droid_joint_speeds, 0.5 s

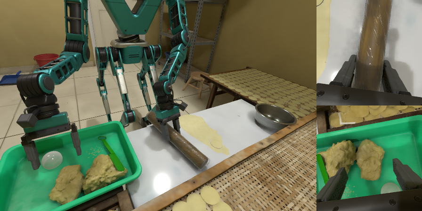R joints 16 10 21 73 14 -68 155, 511 -396 109, 44 1 -90, 1 -100 0, 94. L joints 38 -4 -73 42 10 -53 -106, 509 10 28, 45 7 -89, 16 -99 0, 53. Torso joints 22. Camera 872 -286 485, -72 42 -55, 46 88 7

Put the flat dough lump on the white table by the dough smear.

[0.04, 0.04, -0.02, -0.23, 0.11, 0.14, -0.19, 0.00, 0.01, 0.17, 0.03, 0.42, 0.03, -0.27, -0.01, 0.55, 0.000]
